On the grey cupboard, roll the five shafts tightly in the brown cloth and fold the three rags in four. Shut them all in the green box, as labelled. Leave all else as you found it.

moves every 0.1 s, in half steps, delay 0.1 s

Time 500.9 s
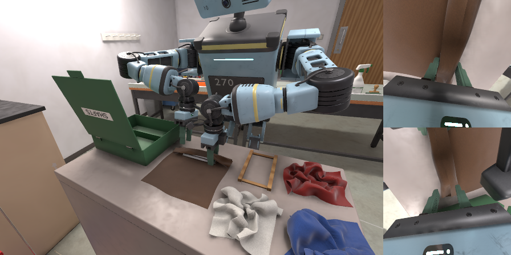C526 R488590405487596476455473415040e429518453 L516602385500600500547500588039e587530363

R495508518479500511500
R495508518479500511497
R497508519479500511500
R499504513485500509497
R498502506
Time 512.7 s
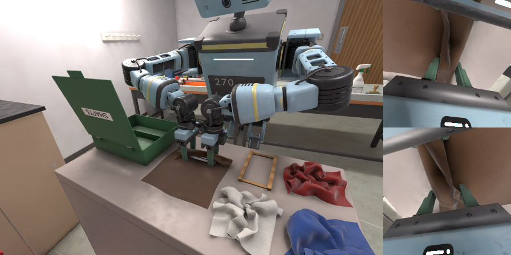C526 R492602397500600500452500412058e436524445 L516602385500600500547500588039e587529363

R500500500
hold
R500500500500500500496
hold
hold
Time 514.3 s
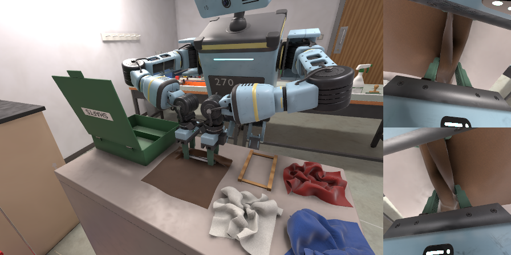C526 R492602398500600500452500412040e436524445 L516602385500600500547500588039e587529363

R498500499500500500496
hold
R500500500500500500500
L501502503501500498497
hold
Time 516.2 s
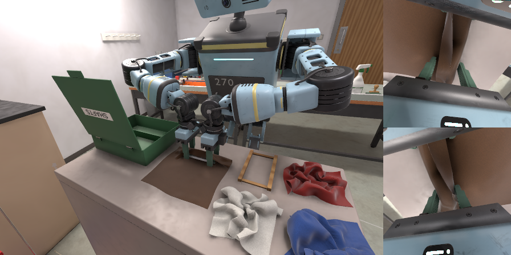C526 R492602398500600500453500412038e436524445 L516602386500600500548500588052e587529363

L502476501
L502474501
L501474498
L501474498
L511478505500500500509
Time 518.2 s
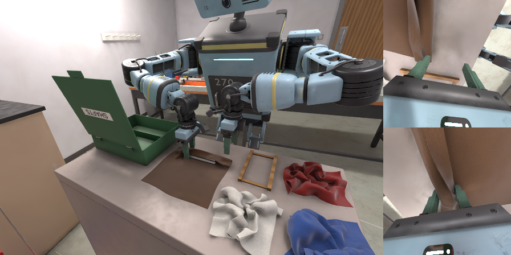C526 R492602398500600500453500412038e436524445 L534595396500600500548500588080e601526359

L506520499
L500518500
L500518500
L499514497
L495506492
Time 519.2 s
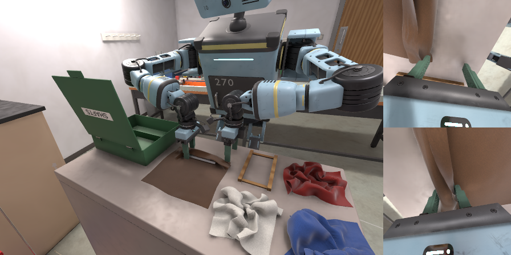C526 R492602398500600500453500412038e436524445 L534601393500600500548500588080e601529360

L495496492
L497494493
L496494495
L496494495
L496492495
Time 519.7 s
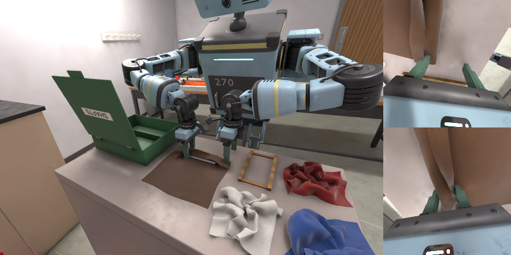C526 R492602398500600500453500412038e436524445 L533600391500600500548500588080e601528360

L495492492
L494494491
L494496491
L494496494
L494494494
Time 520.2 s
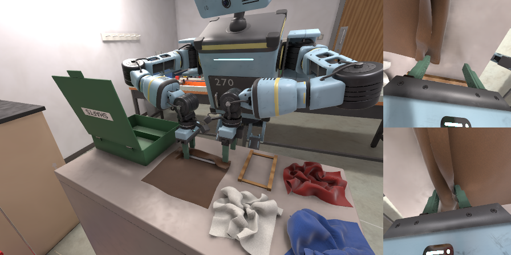C526 R492602398500600500453500412038e436524445 L531598388500600500548500588080e601527359

L494494491
L494496491
L494500491
L493500493
L491500492
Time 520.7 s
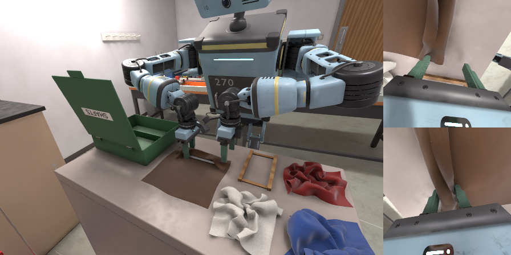C526 R492602398500600500453500412038e436524445 L530597386500600500548500588080e600527360

L493500493
hold
hold
hold
hold
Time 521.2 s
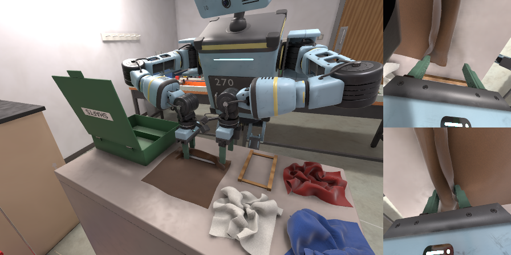C526 R492602398500600500453500412038e436524445 L528597385500600500548500588080e599527360

hold
R498500499500500500512 L497500498
R496500495500500500528 L492502495
R496498495 L489502495
R498498496500500500514e502492497 L490500496
R498498496 L490500501
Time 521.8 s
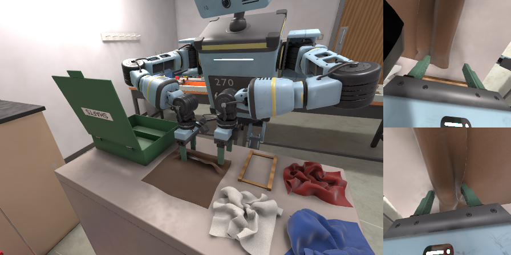C526 R491602397500600500453500412075e436524445 L526597384500600500548500588080e598527360

R498498496500500500510 L486500503e482494503
R499500497 L484500507
R498500496500500500509 L484500507
R498500496 L484500507
R498498496 L484500507
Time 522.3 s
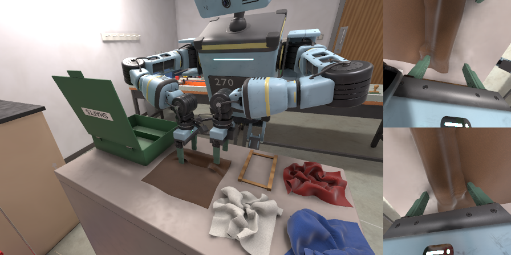C526 R491601396500600500453500412094e436523445 L522597386500600500548500588080e593526361

L487500506
L487500506
L486500508
L486500508
L487500506
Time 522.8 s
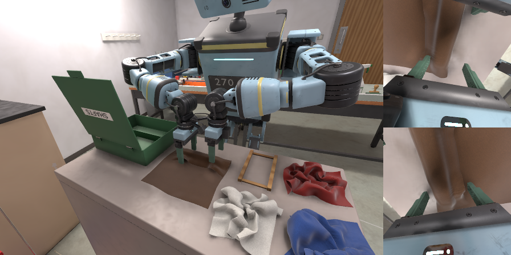C526 R491601396500600500453500412094e436523445 L518597388500600500548500588080e589527362

L488500504
L491502499
L494504491
L493506489
L495506490
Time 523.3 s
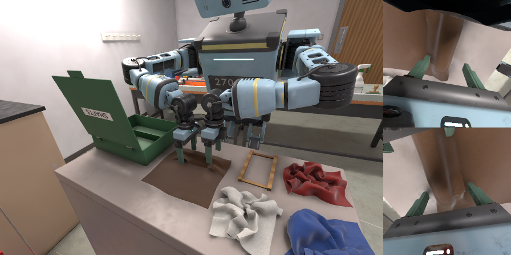C526 R491601396500600500453500412094e436523445 L516598387500600500548500588080e587528362

L496506491
L496508491
L498508492
L497508493
hold
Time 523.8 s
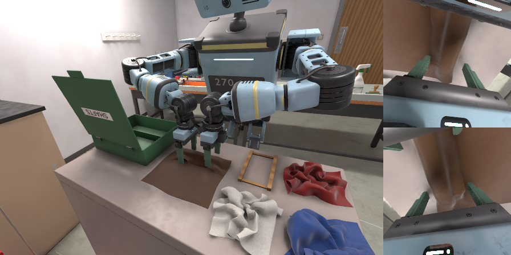C526 R491601396500600500453500412094e436523445 L515600384500600500548500588080e587529362

hold
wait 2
R500492500500500500497 L498496499
R500482500500500500496 L497494501
R500478500 L497492501
R499480502500500500496 L496492502
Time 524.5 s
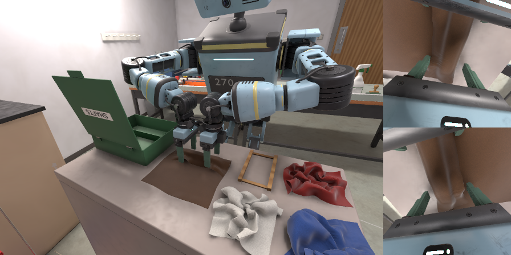C526 R491599396500600500453500412090e435522445 L515599384500600500548500588080e587528362

R501486503 L498494503
R501494506501500498496 L498498503
R500500507 L498498503
R500502507
R501506503 L499502502
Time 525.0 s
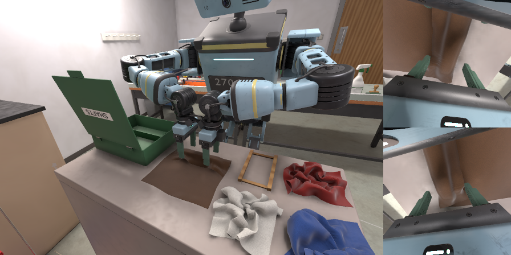C526 R491596397501600500453500412082e434521446 L514598385500600500548500588080e586528363

R502510501 L500508500
R502512501 L500512500
R500512500499500502497 L500510500
R498512499 L500510500
R500512500 L500510500
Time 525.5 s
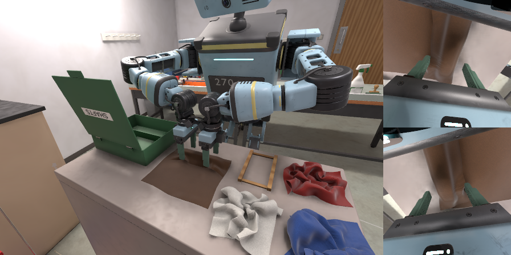C526 R491599398500600500453500412079e435523446 L514600385500600500548500588080e586529363

R500512500 L500510500
R500510500 L502508501500500500497
R500506500 L502506501
R501502503500500500496 L501502503500500500496
hold
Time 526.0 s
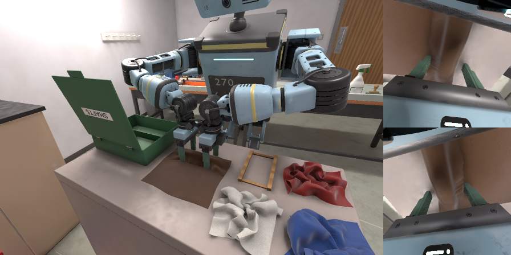C526 R491602398500600500453500412078e435524446 L514602385500600500548500588073e586531363

R501500503500500500496 L501500503500500500496
hold
R501500503500500500496 L502500501500500500496
R501500503 L502500501
R502500501500500500496 L502500501500500500497
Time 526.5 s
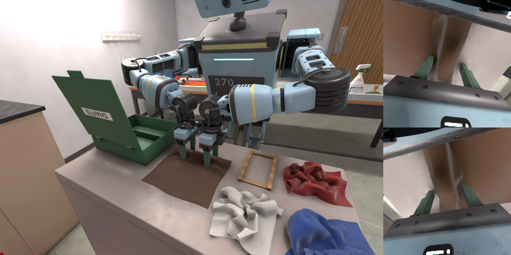C526 R491602398500600500453500412067e435524446 L514602386500600500548500588065e586531363

R502500501 L502500501
R501500503500500500496 L501500503500500500496
R501500503 L501500503
R501500503500500500495 L501500503500500500496
R503500502 L502500501e498492499
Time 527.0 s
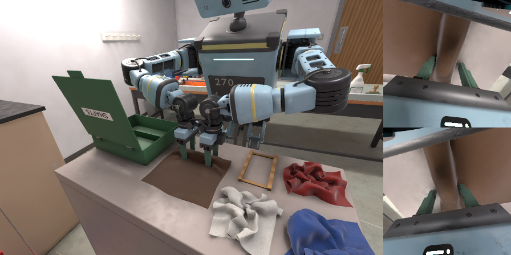C526 R491602399500600500453500412054e435524446 L514602387500600500548500588054e586531363

L502500501
R502500501 L501500503
hold
R500500500500500500497 L500500500501500498497
R498500499
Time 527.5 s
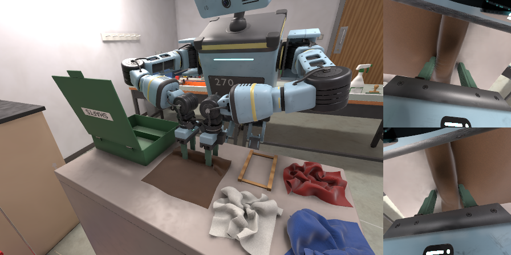C526 R492602399500600500453500412051e435524446 L515602387500600500548500588051e585530363

hold
hold
R500500500500500500497 L500500500500500500497
L498500499
R498500499500500500497 L499500497500500500497
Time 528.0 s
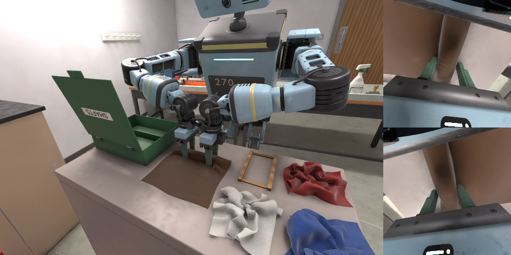C526 R492602399500600500453500412048e435524446 L515602387500600501548499588048e585530363

hold
hold
R501500498500500500496 L498500499500500500497
R499500497
L498500499500500500497
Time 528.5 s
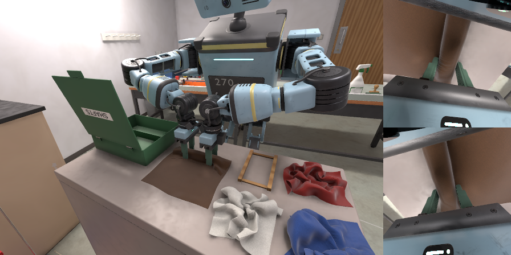C526 R491602399500600500453500412042e435524446 L514602386500600501548499588043e585530363

hold
R498500499500500500496 L500500500500500500496
hold
hold
R500500500500500500496 L500502500500500500496
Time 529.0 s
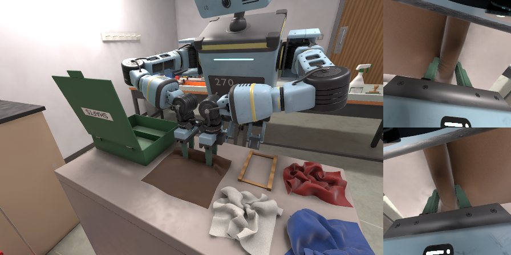C526 R491602399500600500453500412039e435524446 L514602386500600500547499588039e585530363

hold
hold
hold
R502496501510500495505 L502498504508500495505
R502494504518500490500 L504496505518500490500
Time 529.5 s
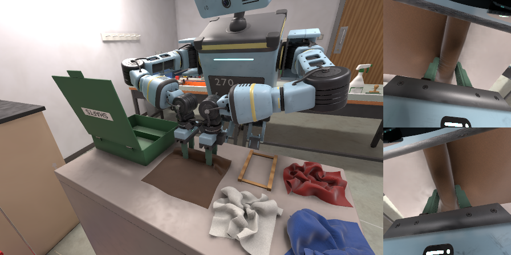C526 R491601399502600503453503412038e435524446 L514602386501600503547497588038e585530363

R501494506522500488505e507500493 L504496505522500488505
R501492506522500488500 L503494507522500488500
R501492506522500488500 L505492508522500488500
R503492507522500488500 L503490507522502488500
R503492507523500491500 L503492507522502488500
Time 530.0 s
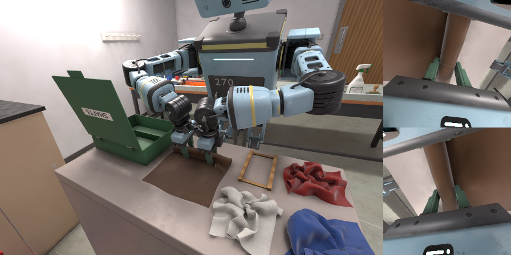C526 R492600400513596524455527415038e437526444 L515601388513596524545473585038e583533365

R504492505523500491500 L503492507522500488500
R504492505522500488500 L503492507521500489500
R503494507522500488500 L503492507523500491500
R503494507521502489500 L503492507524500489500
R503494507521500489500 L503492507522502488500
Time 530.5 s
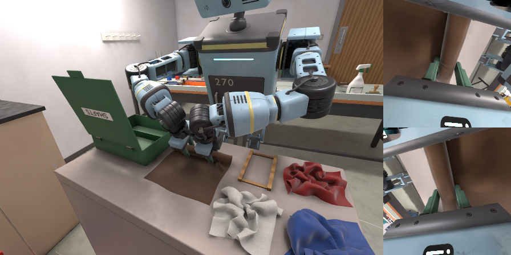C526 R493598402523587543459549423038e441530441 L516599389523587544541451577038e579536367

R503494507522500488500 L503492507522502488500
R504494505524500489500e521512485 L503492507522500488500
R504494505524500489500 L503492507522500488500
R503496507521500489500 L503492507521500489500
R503496507521500489500 L505494508522500488500
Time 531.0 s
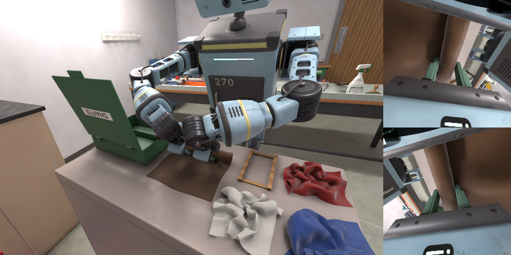C526 R494597403531574559465567434038e445533438 L517598391531575559535434566038e574539370

R503496507522502488500 L503494507522500488500
R503496507524500489500 L503494507524502489500
R504496505521500489500 L503494507521502489500
R502496504513500494500 L502496504513500494500
hold
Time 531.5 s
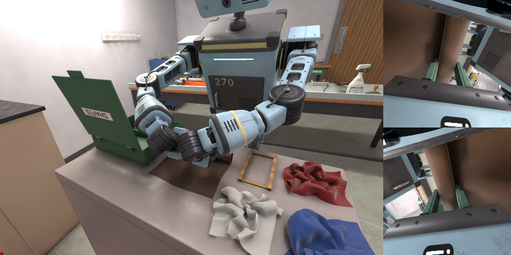C526 R495596405539557572474582449038e452539435 L518597393538558572527418551038e567544376

hold
R500500500
hold
R499498497
R499498494500500500510
R497496493
R497496493500502500505
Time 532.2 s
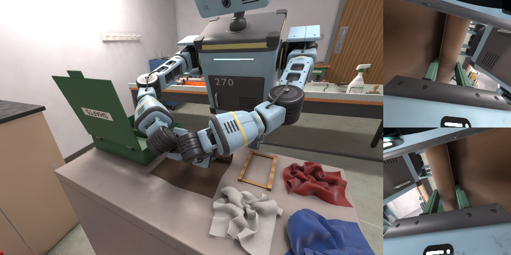C526 R494595404538557573474582449045e452539434 L518597393538558572527418551038e567544376

R496500495
R496498495500500500505
R496498495
R497496493499500502500
R495492492495500504500
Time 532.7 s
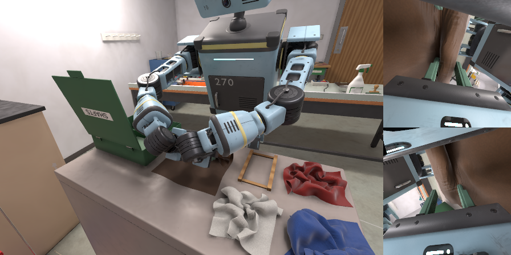C526 R493594403539557572473582450049e453539434 L518597393538558572527418551038e567544376

R495488490492500505503e492478497
R493488489490500505500 Le497492498
R494488487490500505500
R494486487491500506500
R495486490490500505503
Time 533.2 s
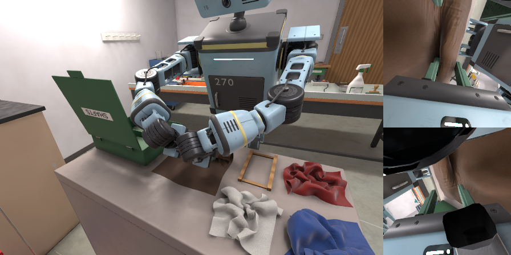C526 R492591399535565567469576443052e451533433 L518597393538558572527418551038e567543375

R495486492482500510500
R498488499474500515500
R501486503469500516500
R502486501469500516503
R502486501469500516500
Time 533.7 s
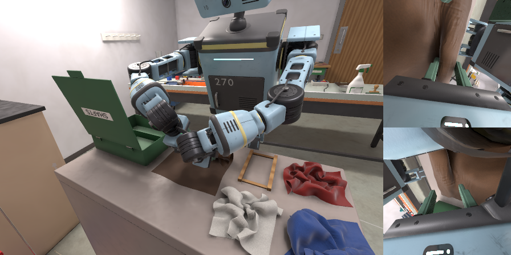C526 R491587399526583549461555427058e442525439 L518597393538558572527418551038e567543375

R501488503469500516500e472464522
R503494507473500513500e476468520
R506498509475500513500
R505500510475500513500
R505498510475500513500
